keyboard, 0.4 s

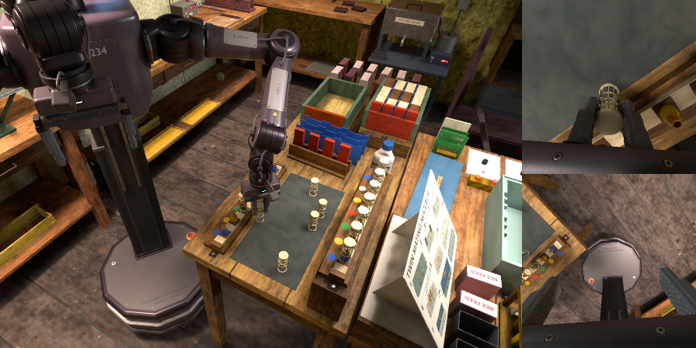R -285 369 464, 0 100 0, -90 0 -43, 110. L 10 790 696, 0 100 0, -95 0 -33, 26. Base. Camera 864, 1 68 74, 100 -2 0

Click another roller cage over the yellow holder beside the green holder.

L> a64 r41 s36 q3 x9
